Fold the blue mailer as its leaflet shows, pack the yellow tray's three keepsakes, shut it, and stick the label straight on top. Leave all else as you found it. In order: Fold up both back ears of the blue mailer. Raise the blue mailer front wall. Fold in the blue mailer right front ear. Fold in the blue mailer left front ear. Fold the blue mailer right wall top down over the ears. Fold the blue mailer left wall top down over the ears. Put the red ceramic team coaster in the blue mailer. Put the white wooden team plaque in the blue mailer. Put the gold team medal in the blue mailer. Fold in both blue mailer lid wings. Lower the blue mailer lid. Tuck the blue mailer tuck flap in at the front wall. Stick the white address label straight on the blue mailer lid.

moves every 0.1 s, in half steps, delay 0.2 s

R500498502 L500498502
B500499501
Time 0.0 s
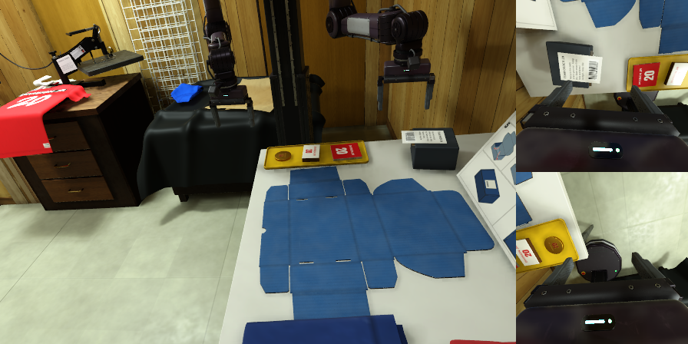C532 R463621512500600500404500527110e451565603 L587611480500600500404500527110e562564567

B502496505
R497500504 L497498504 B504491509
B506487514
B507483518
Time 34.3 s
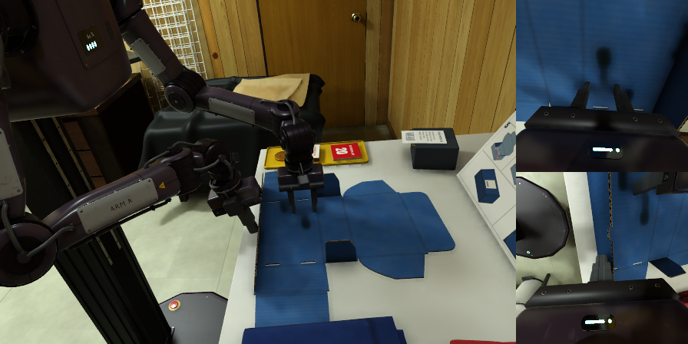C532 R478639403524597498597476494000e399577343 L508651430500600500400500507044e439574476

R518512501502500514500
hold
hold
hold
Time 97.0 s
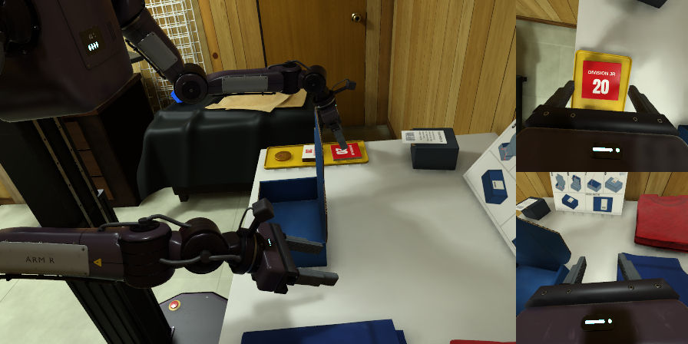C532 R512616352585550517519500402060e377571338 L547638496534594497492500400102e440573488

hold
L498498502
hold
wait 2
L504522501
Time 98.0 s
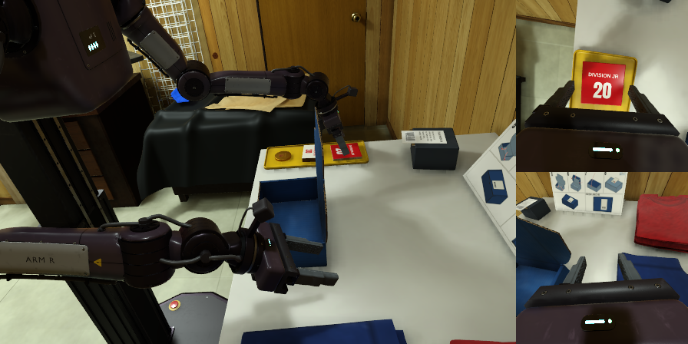C532 R512616352585550517519500402060e377571338 L549645497534594497493500400102e443571489

L500516498
L500510498
L500502500
hold
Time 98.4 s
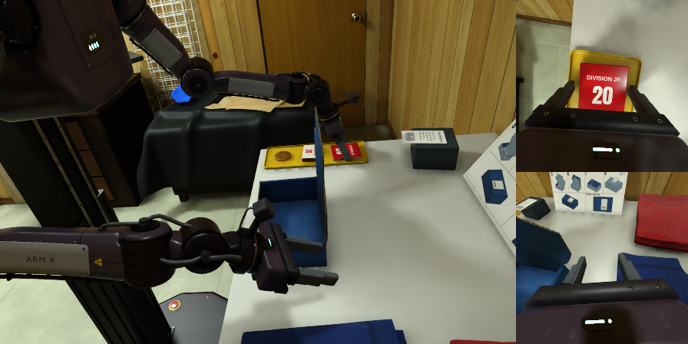C532 R512616352585550517519500402060e377571338 L550650496534594497493500400102e446570489

L498498500500500500460
L498498500500500500460
L498498500500500500460
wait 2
L496498501500500500460
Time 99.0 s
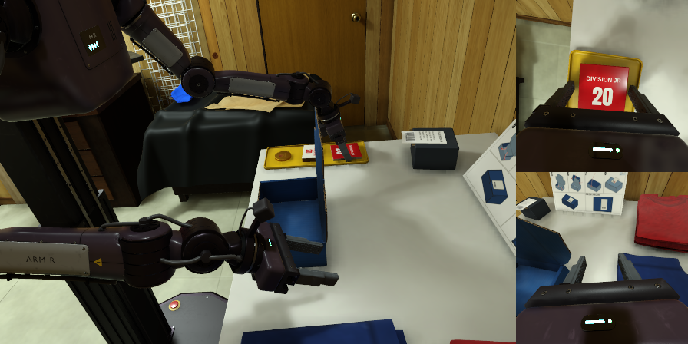C532 R512616352585550517519500402060e377571338 L550650496534594498493500400095e446569489

L496498501500500500490
L498498500500500500490
L498498500500500500490
hold
hold
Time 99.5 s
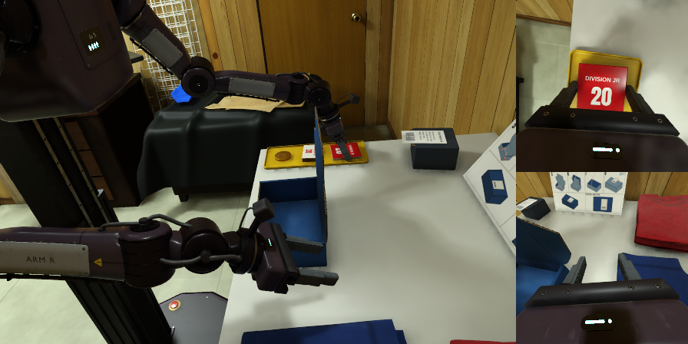C532 R512616352585550517519500402060e377571338 L550650496534594498493500400090e446570489

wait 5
L487460496
L469424489
L443422478
L418440468
L409454460
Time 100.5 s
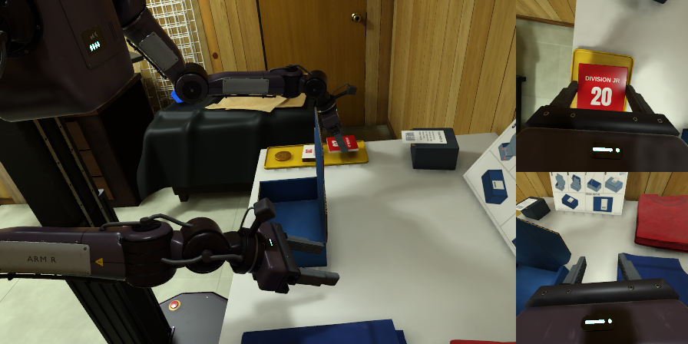C532 R512616352585550517519500402060e377571338 L546640495534594498493500400090e440573489

L411464452
L414476445
L413486439
L411488436
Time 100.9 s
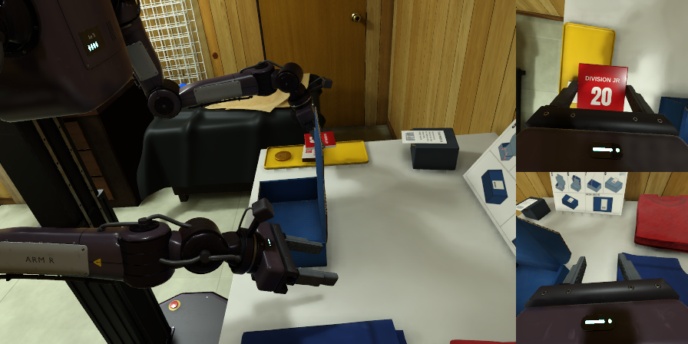C532 R512616352585550517519500402060e377571338 L527630485534594498493500400090e421579483

R498498502 L416488433
L443492419
L470496404
L485500396
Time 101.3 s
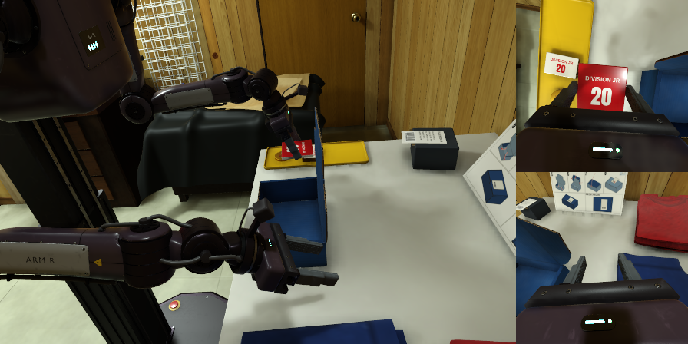C532 R512616352585550517519500402060e377571338 L509628470534594498493500400090e403580483

L490500395
L488498394
L483496396
L486498394
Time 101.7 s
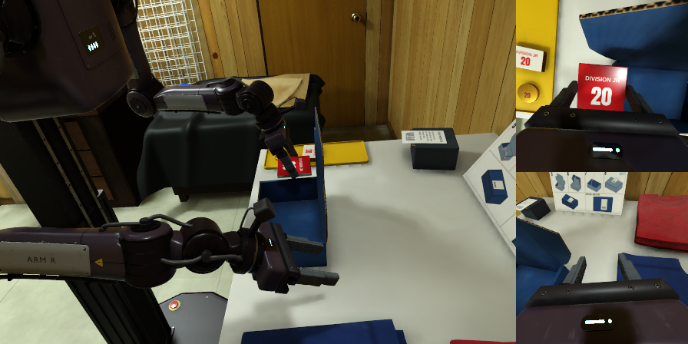C532 R513616352585550517519500402060e377571338 L506628447534594498493501400090e406579491

L488498394
L488498394
L487502396
L488522407
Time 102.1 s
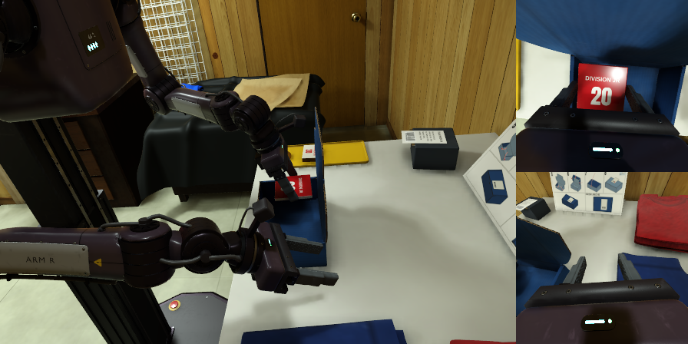C532 R512616352585550517519500402060e377571338 L503628424534594498493501400090e419579490

L491544423
L494572454
L495588483
L496564499
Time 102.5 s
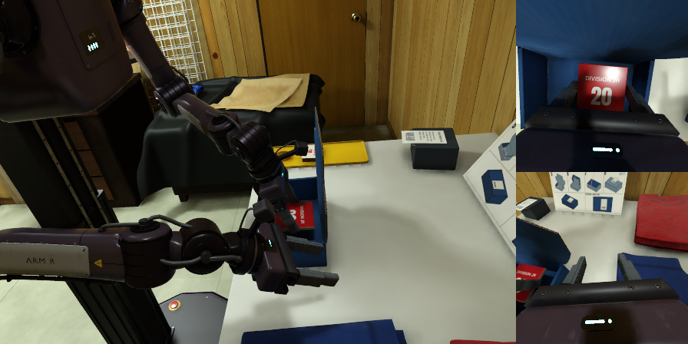C532 R512616352585550517519500402060e377571338 L502636404534594498493501400090e430578480

L497528504
L497514504
L498514502498500500511
hold
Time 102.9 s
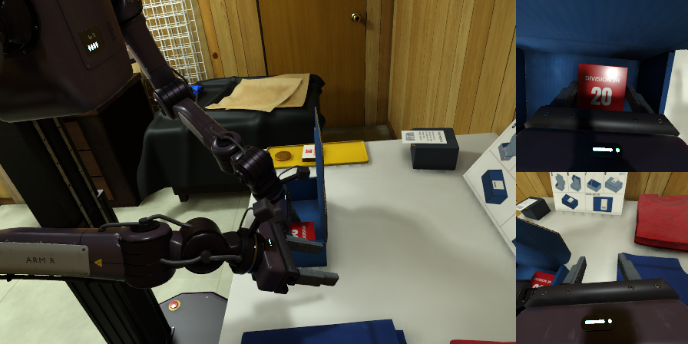C532 R512616352585550517519500402060e377571338 L502648403534594498493500400090e430578476

L498500502
L497498504
hold
hold
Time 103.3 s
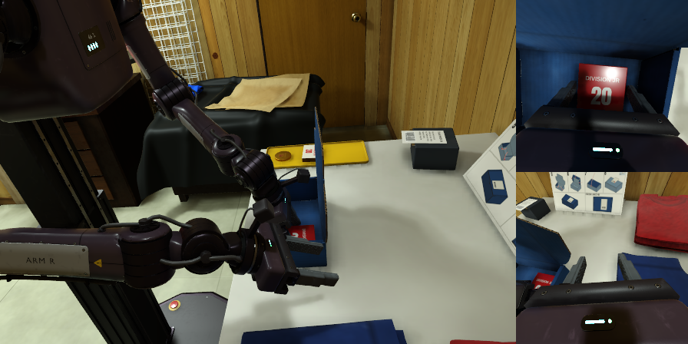C532 R512616352585550517519500402060e377571338 L502649403534594497493500400100e430578475

hold
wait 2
L498464502
L499430504
L499426516
